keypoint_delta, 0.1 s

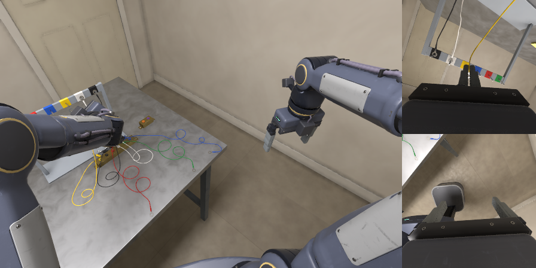R 242 472 394, 0 100 0, 97 0 26, 110. L -395 471 509, -72 33 61, -53 31 -79, 4. Camera 1541, 0 74 67, 100 0 0

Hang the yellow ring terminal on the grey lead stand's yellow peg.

R500500499500500501500500501 L492504504503491510501498502
